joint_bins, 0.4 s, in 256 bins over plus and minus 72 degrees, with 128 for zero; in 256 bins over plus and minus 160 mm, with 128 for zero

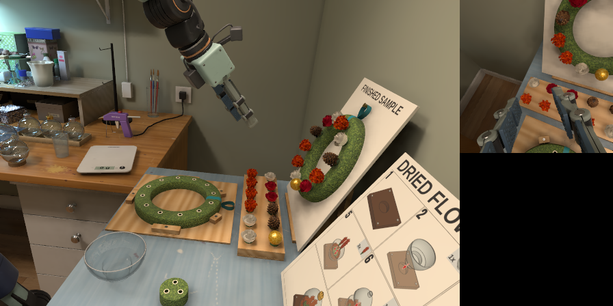R joints 26 29 35 109 -48 11 -149, 661 52 206, 62 14 -78, 22 -98 0, 47. Torso joints 395. Camera 415 -603 410, 30 87 -40, 95 -29 7

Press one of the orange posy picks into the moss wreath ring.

135 159 142 109 117 140 110 73 128
